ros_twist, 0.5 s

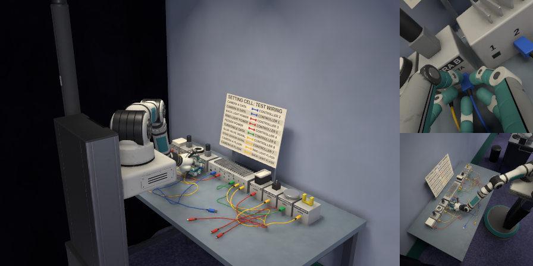R 692 445 862, 89 -1 -46, -46 -2 -89, 29, tips 0 -21 146, 20 -6 146, 13 19 146, -13 19 146, -19 -6 146. Base. Camera -479 -1040 1748, 58 74 -34, 78 -62 0

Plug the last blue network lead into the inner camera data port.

twist: {linear: {x: 0.004, y: 0.001, z: 0.000}, angular: {x: 0.00, y: 0.00, z: 0.00}}
gripper: {position: 0.033}
thumb: {thumb_x: 0.000, thumb_y: 0.000, thumb_z: 0.000}
index: {index_x: 0.000, index_y: 0.000, index_z: 0.000}
middle: {middle_x: -0.003, middle_y: -0.007, middle_z: 0.002}
ring: {ring_x: 0.000, ring_y: 0.000, ring_z: 0.000}
little: {little_x: 0.000, little_y: 0.000, little_z: 0.000}
cmd_vel: {linear: {x: 0.000, y: 0.000}, angular: {z: 0.000}}
